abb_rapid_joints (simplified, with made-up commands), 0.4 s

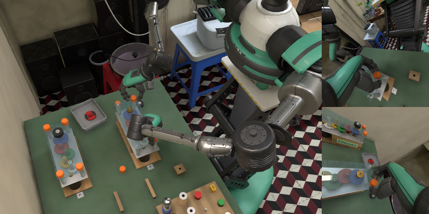R joints 71 50 -91 124 33 -95 109, 428 -166 144, 1 1 -100, 83 -56 0, 26, tips 15 26 124, 24 69 126, 6 67 125, -10 41 60, -22 40 55. L joints 87 29 -102 81 125 -70 -89, 428 38 143, -1 1 -100, 63 77 0, 28, tips 15 -25 124, 24 -68 125, 6 -68 125, -10 -41 63, -22 -40 57. Torso joints 325. Base. Camera 664 627 1085, -26 -58 -77, -91 41 0
T_ROB_R: MoveAbsJ [70.9,50.4,-90.7,123.7,33.2,-95.2,109.5], v10, fine, tool0;
T_ROB_R: g_MoveTo 26.4;
T_ROB_R: Set_thumb [14.8,26.4,124.3];
T_ROB_R: Set_index [23.9,68.5,125.6];
T_ROB_R: Set_middle [5.9,67.1,124.9];
T_ROB_R: Set_ring [-10.3,41.5,60.0];
T_ROB_R: Set_little [-22.0,40.4,54.7];
T_ROB_L: MoveAbsJ [86.6,29.3,-102.4,80.8,125.4,-69.8,-89.1], v10, fine, tool0;
T_ROB_L: g_MoveTo 27.9;
T_ROB_L: Set_thumb [15.1,-25.3,124.1];
T_ROB_L: Set_index [23.7,-68.4,125.5];
T_ROB_L: Set_middle [5.8,-68.0,125.4];
T_ROB_L: Set_ring [-9.9,-41.3,62.8];
T_ROB_L: Set_little [-21.5,-39.6,57.2];
Set_torso [324.7];
Set_base [0.0,0.0,0.0];

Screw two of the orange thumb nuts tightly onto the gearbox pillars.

T_ROB_R: MoveAbsJ [74.2,66.6,-94.9,127.5,36.6,-56.4,64.9], v200, fine, tool0;
T_ROB_R: g_MoveTo 26.8;
T_ROB_R: Set_thumb [14.9,25.6,124.3];
T_ROB_R: Set_index [23.9,67.7,125.6];
T_ROB_R: Set_middle [5.8,68.0,125.6];
T_ROB_R: Set_ring [-10.2,41.0,64.2];
T_ROB_R: Set_little [-22.0,40.4,57.7];
T_ROB_L: MoveAbsJ [96.2,41.5,-115.5,103.6,108.9,-34.1,-35.2], v300, fine, tool0;
T_ROB_L: g_MoveTo 28.3;
T_ROB_L: Set_thumb [15.3,-25.1,124.1];
T_ROB_L: Set_index [23.6,-68.9,125.5];
T_ROB_L: Set_ring [-9.9,-41.3,65.9];
T_ROB_L: Set_little [-21.4,-39.6,58.6];
Set_torso [326.1];
